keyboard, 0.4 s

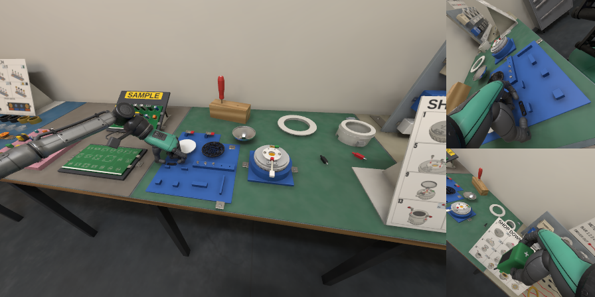R 522 3 115, -2 100 0, 0 0 100, 37, tips 15 18 124, 24 70 126, 6 70 126, -10 43 56, -22 42 51. L -203 415 400, 0 100 0, -100 0 5, 26, tips 16 -19 106, 16 -76 107, 6 -44 74, -10 -40 66, -21 -39 60. Base. Head 11 27. Camera 1198, -3 66 75, 100 5 0

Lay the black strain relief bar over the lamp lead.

R> x15 L> f1 x5 thumb 1 -5 -1 index 1 5 0
